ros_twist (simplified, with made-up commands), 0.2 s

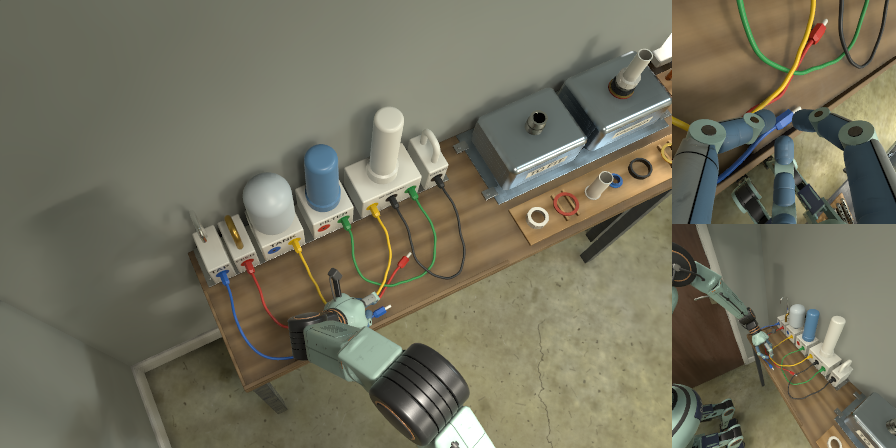R 450 12 71, 18 -58 -79, -80 -55 22, 18, tips 0 -17 147, 14 9 147, -15 9 146. Base. Camera 173 210 1414, 33 -16 -93, -44 -90 -1

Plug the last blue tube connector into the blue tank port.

twist: {linear: {x: -0.014, y: 0.019, z: -0.030}, angular: {x: -0.08, y: 0.04, z: -0.70}}
gripper: {position: 0.018}
thumb: {thumb_x: 0.000, thumb_y: 0.000, thumb_z: 0.000}
index: {index_x: 0.000, index_y: 0.000, index_z: 0.000}
middle: {middle_x: 0.000, middle_y: 0.000, middle_z: 0.000}
cmd_vel: {linear: {x: 0.000, y: 0.000}, angular: {z: 0.00}}
